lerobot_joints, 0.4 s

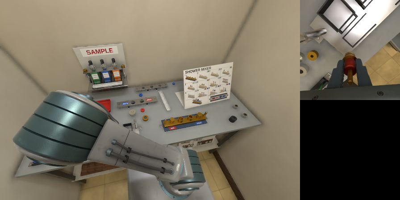R joints -81 36 -28 111 25 40 79, 305 410 97, 0 0 -100, -66 -75 0, 21. Torso joints 547. Base. Head -12 49. Camera 0 135 736, 65 -13 -75, -20 -98 0
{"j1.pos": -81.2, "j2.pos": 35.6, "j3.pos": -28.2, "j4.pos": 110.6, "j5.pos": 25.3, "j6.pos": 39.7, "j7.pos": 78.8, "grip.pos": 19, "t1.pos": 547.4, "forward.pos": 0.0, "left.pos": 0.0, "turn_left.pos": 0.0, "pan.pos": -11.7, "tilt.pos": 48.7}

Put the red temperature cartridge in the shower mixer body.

{"j1.pos": -75.6, "j2.pos": 22.9, "j3.pos": -31.5, "j4.pos": 125.6, "j5.pos": 20.4, "j6.pos": 36.6, "j7.pos": 62.5, "grip.pos": 1, "t1.pos": 547.5, "forward.pos": 0.0, "left.pos": 0.0, "turn_left.pos": 0.0, "pan.pos": -11.8, "tilt.pos": 48.7}
